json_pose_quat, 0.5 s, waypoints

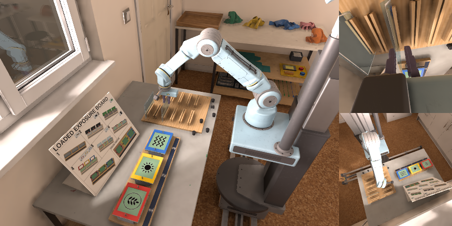R 599 15 850, 0 0 -100, -100 -2 0, 18. Base. Camera 238 1016 1665, 24 -72 -65, -95 -31 -1
{"arm": {"position": [0.599, 0.015, 0.850], "rotation": [0.001, 0.714, -0.700, -0.001], "gripper": 0.018}, "base": [0.000, 0.000, 0.000]}

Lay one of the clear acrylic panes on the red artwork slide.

{"arm": {"position": [0.599, 0.014, 0.851], "gripper": 0.000}}
